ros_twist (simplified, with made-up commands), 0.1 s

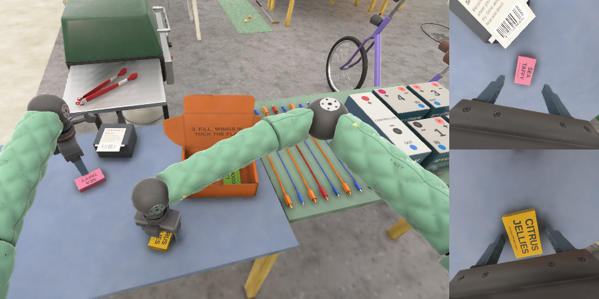R 697 181 18, 0 0 -100, -72 -69 0, 83. L 1008 303 107, 0 0 -100, -100 -2 0, 78. Base. Camera 351 241 759, 53 -41 -75, -57 -82 5

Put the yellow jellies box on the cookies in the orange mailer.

right_twist: {linear: {x: 0.000, y: 0.000, z: -0.006}, angular: {x: 0.00, y: 0.00, z: 0.00}}
right_gripper: {position: 0.053}
left_twist: {linear: {x: 0.000, y: 0.000, z: 0.000}, angular: {x: 0.00, y: 0.00, z: 0.00}}
left_gripper: {position: 0.078}
cmd_vel: {linear: {x: 0.000, y: 0.000}, angular: {z: 0.00}}
